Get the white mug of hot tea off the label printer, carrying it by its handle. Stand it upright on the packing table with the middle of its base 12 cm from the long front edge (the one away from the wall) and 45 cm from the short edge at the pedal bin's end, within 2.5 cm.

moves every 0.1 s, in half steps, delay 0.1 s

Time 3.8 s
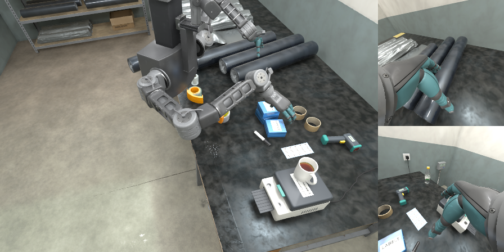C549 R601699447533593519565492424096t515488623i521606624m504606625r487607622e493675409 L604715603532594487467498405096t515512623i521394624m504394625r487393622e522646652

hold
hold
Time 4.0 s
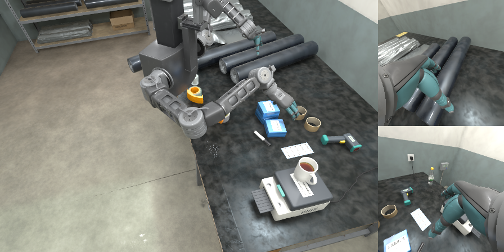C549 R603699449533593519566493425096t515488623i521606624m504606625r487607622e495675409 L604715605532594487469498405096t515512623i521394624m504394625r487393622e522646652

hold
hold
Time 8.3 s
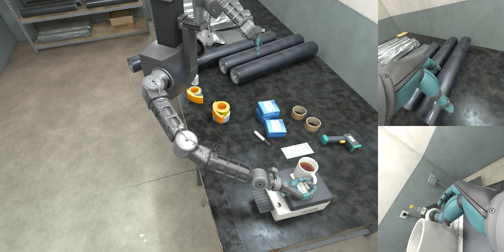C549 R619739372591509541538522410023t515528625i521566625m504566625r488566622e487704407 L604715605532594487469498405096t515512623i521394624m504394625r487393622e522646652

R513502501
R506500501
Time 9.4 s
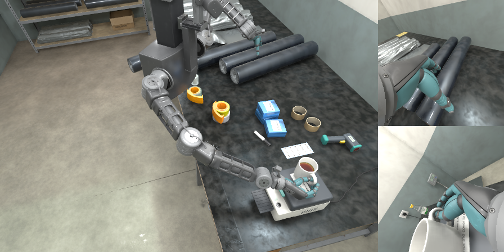C549 R621738373591509540538522410009t515535625i521559626m504560626r488558622e489704408 L604715605532594487469498405096t515512623i521394624m504394625r487393622e522646652

Rt500501500i500494500m500500499r500494500
Rt501507497i500496498m500496498r500496500
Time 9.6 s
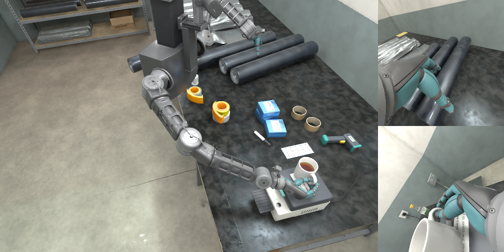C549 R621738373591509540538522410008t515536625i521557626m504560626r487555622e489704408 L604715605532594487469498405096t515512623i521394624m504394625r487393622e522646652

Rt502519493i499490496m500492497r500496498
Rt504531486i499486493m500490496
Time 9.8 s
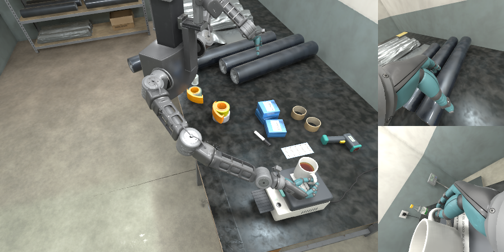C549 R621738373591509540538522410006t514536625i521556626m504559625r487553623e489704408 L604715605532594487469498405096t515512623i521394624m504394625r487393622e522646652

Rt505532485i499484493m501490496r501496498
Rm501490496r501495498
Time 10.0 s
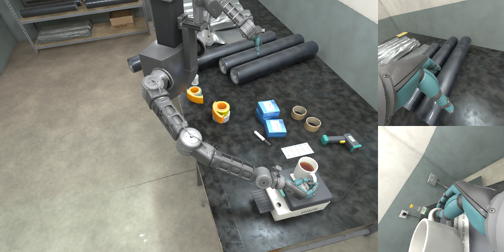C549 R621738373591509541538522410003t513538624i521555625m503558625r487553622e489704408 L604715605532594487469498405096t515512623i521394624m504394625r487393622e522646652

hold
hold
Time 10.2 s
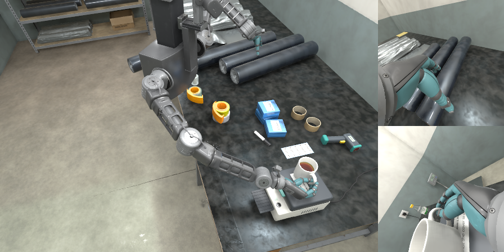C549 R621738373591509541538522410003t514539624i523555625m504558625r487553622e489704408 L604715605532594487469498405096t515512623i521394624m504394625r487393622e522646652

hold
hold
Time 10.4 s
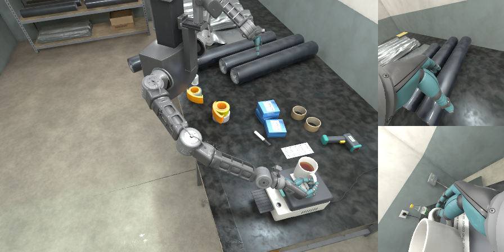C549 R622738373591509541538522410003t514538624i523555625m504558625r487553622e489704408 L604715605532594487469498405096t515512623i521394624m504394625r487393622e522646652

hold
hold
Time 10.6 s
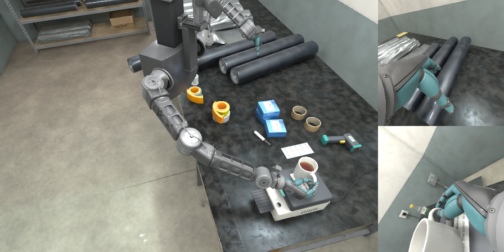C549 R621738373591509541538522410003t514538624i523555625m504558625r487553622e489704408 L604715605532594487469498405096t515512623i521394624m504394625r487393622e522646652

R498496499504500500500
R498492499506500501500
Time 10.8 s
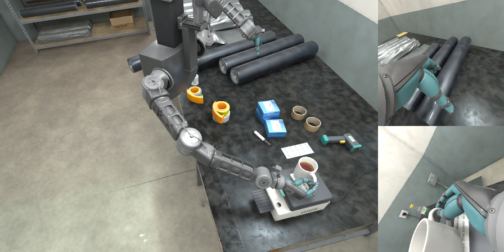C549 R621738373591509541538523410003t513538624i523554625m504558625r487553622e489704408 L604715605532594487469498405096t515512623i521394624m504394625r487393622e522646652

R500486500510500502500t507530486i497485493m501489495r501494498
R502482501512500503500
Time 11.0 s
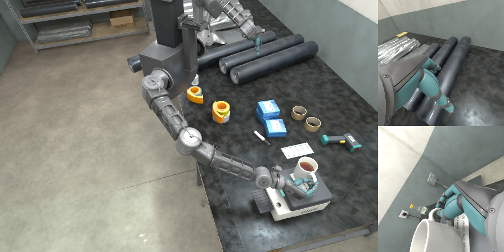C549 R621737373591508541538525411003t513538624i523554625m504558626r487554622e489702407 L603715605532594487469498405096t515512623i521394624m504394625r487393622e522646652

R501478498510500502500
R501476498508500502500t510531485i498487494m500489495r502491496
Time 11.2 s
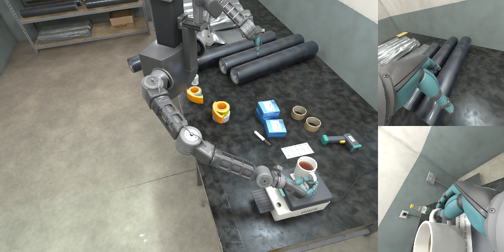C549 R621736373591508541537529412003t511537624i521553624m505559626r487556623e489700407 L604715605532594487469498405096t515512623i521394624m504394625r487393622e522646652

R500478500
R500484500
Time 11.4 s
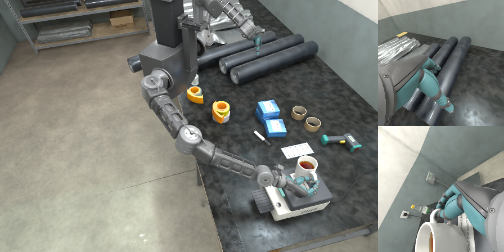C549 R621733373591508541537530412003t511537624i521553624m504558626r487556623e488698406 L603715605532594487469498405096t515512623i521394624m504394625r487393622e522646652

R500490500
Rt513531485i499489495
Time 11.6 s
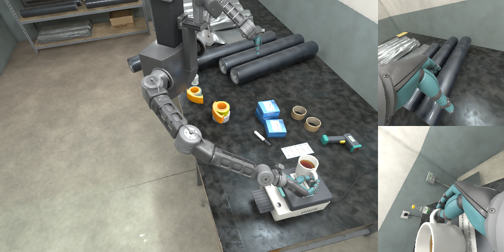C549 R621732373591508541537530412003t511537624i521553624m504558626r487556623e488697406 L603715605532594487469498405096t515512623i521394624m504394625r487393622e522646652

R500498500504500500500
R500498500
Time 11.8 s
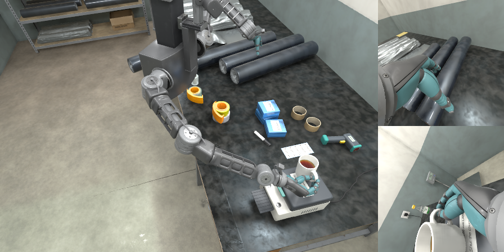C549 R621732373591507541537530412003t511537624i520553624m504558626r487555623e488697406 L603715605532594487469498405096t515512623i521394624m504394625r487393622e522646652

hold
hold
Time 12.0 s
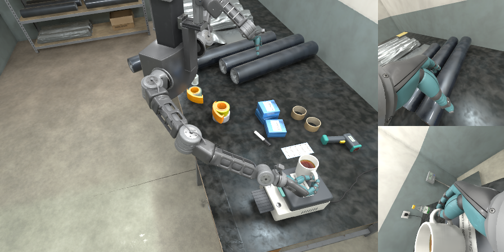C549 R621732373591507541537531412003t511537624i520553624m504558626r487555623e488697406 L603715605532594487469498405096t515512623i521394624m504394625r487393622e522646652

Rt514532485r501490495
hold
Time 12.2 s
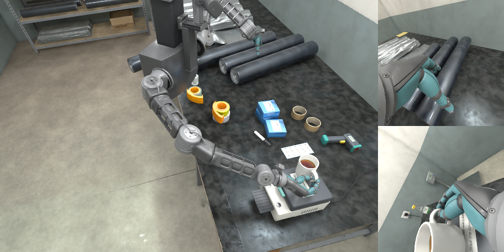C549 R621732373591507541537531412003t511537624i520553624m504558626r487555623e488697406 L603715605532594487469498405096t515512623i521394624m504394625r487393622e522646652

R499498502
R494498504
